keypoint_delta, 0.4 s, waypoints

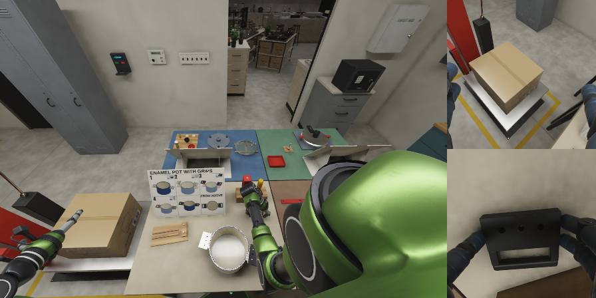R 198 951 402, 0 100 0, -96 0 28, 77, tips 0 -47 145, 12 47 146, -12 47 147. L -580 582 196, -59 53 60, 71 0 70, 126, tips 0 75 145, 12 -74 147, -12 -74 147. Base. Camera 1848, 0 71 71, 100 0 0

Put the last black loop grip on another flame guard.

R499484500483500505517500494t500520498i500484499m500485499 L500500500 B500500500
